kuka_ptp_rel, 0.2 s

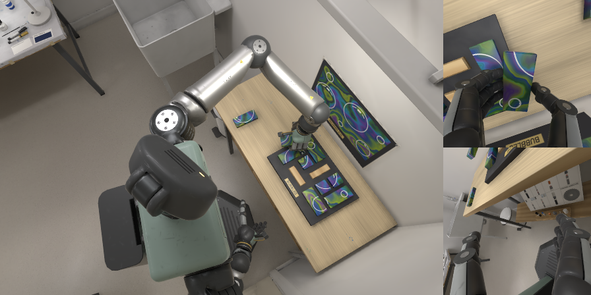R joints -47 16 -10 122 -37 -17 131, 240 -18 -2, 44 72 -53, 33 -68 -65, 126, tips 0 -75 145, 23 74 147, 0 74 147, -23 74 147. L joints 94 34 -116 96 -72 -1 51, 513 230 87, -4 11 -99, 19 98 10, 46, tips 0 32 145, 23 -31 147, 0 -31 147, -23 -31 147. Torso joints 841. Base. Camera 184 -127 1221, 1 34 -94, 96 -27 -9

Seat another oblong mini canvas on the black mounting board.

L: PTP_REL {A1 0.01, A2 -2.53, A3 -0.27, A4 1.19, A5 0.05, A6 -1.11, A7 -4.73}
L: GRIP(30.4)
